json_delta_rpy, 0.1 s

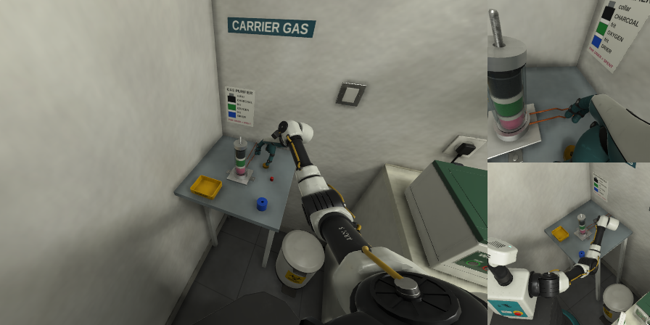R 623 -394 74, 1 37 -93, 100 5 3, 69, tips 15 5 124, 24 88 126, 6 88 126, -10 40 66, -21 39 59. Base. Head -25 40. Camera 84 -41 618, 67 -32 -67, -42 -91 1

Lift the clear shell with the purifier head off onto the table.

{"arm": {"position": {"x": 0.0, "y": 4.1, "z": 4.3}, "rotation": {"roll": 3.8, "pitch": 0.0, "yaw": -0.4}}}
